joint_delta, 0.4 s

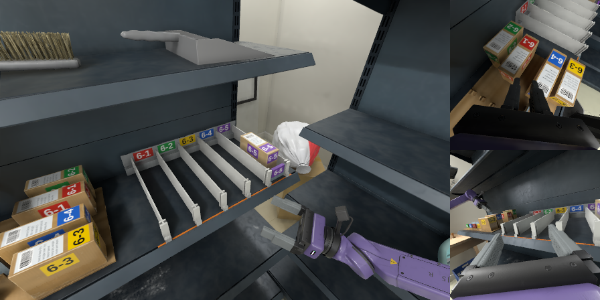R joints 90 76 64 122 56 -40 38, 472 -119 967, 40 90 15, 91 -41 1, 94. L joints 97 114 105 111 93 91 -63, 402 490 1046, 56 -38 -73, -57 -82 -1, 23. Torso joints 664. Base. Head 0 34. Camera 138 0 1398, 82 0 -57, 0 -100 0

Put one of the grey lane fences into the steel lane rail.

R501500500500500501501501 L427510519450455676204500 B500500500
